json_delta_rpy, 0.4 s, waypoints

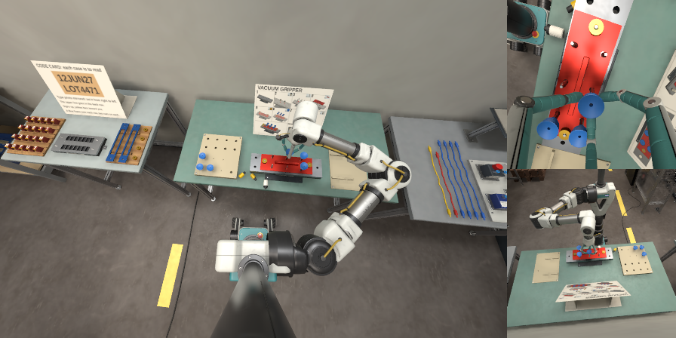R 497 -183 172, 0 0 -100, 95 -30 -1, 30, tips 0 -21 199, 18 10 199, -19 11 199. Base. Camera 102 -8 955, 36 1 -93, 1 -100 0

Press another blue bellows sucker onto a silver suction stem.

{"arm": {"position": {"x": 0.2, "y": 1.0, "z": -7.8}, "rotation": {"roll": -0.7, "pitch": -0.5, "yaw": 0.0}, "grip": 0.09, "thumb": {"thumb_x": 0.0, "thumb_y": 11.2, "thumb_z": -3.1}, "index": {"index_x": -15.4, "index_y": -9.0, "index_z": -5.6}, "middle": {"middle_x": 15.1, "middle_y": -9.7, "middle_z": -5.8}}, "base": {"forward": 0.1, "left": 0.0, "turn_left": 0.0}}
